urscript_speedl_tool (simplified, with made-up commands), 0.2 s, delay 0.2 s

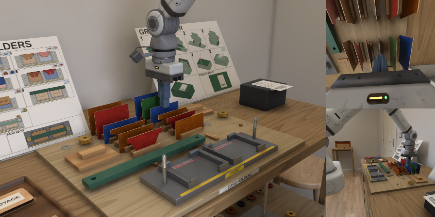R -2 292 885, 0 100 0, -64 0 77, 0. Base. Camera 1191, -1 33 94, 100 2 0

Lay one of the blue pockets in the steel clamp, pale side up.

speedl(in_tool([0.003, -0.053, -0.149, 0.00, 0.00, 0.67]), a=5)
rq_move(254)
set_base([0.000, 0.000, 0.00])
